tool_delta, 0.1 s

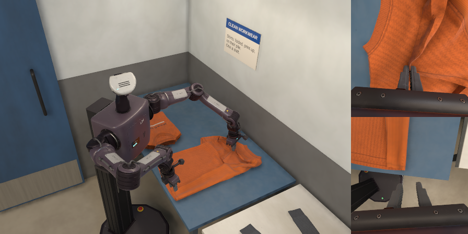R -28 1274 1120, 18 98 10, 62 -3 -78, 28. L 380 1404 1569, 12 99 6, -65 12 -75, 3. Base. Camera 2237, -1 58 81, 100 1 0

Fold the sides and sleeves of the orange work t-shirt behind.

R500500500 L500497502501501501502 B500500500
